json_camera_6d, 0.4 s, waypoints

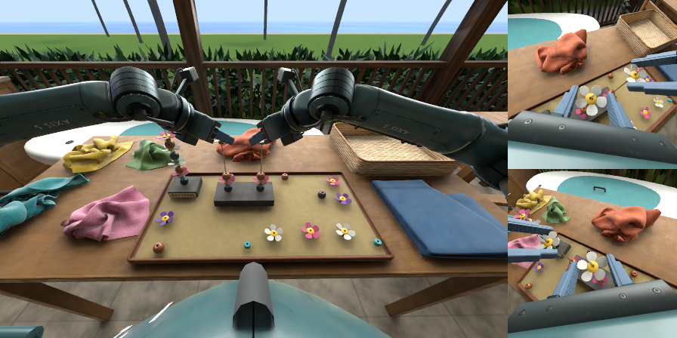R 22 -85 448, -47 14 87, 76 -43 48, 52. L -86 -86 447, 46 14 87, 78 41 -48, 51. Base. Head 0 41. Camera 483, 0 -75 -66
{"right": {"position": [0.022, -0.085, 0.448], "rotation": [-0.440, -0.894, -0.090, 0.765, -0.425, 0.484], "gripper": 0.052}, "left": {"position": [-0.086, -0.086, 0.447], "rotation": [0.427, -0.900, -0.086, 0.776, 0.413, -0.477], "gripper": 0.051}, "base": [0.000, 0.000, 0.000], "head": [-0.002, 0.721]}

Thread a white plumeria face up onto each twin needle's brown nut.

{"right": {"position": [0.022, -0.026, 0.499], "rotation": [-0.439, -0.894, -0.090, 0.765, -0.424, 0.485], "gripper": 0.049}, "left": {"position": [-0.086, -0.026, 0.499], "rotation": [0.427, -0.900, -0.084, 0.776, 0.412, -0.477], "gripper": 0.049}, "base": [0.000, 0.000, 0.000], "head": [-0.002, 0.721]}
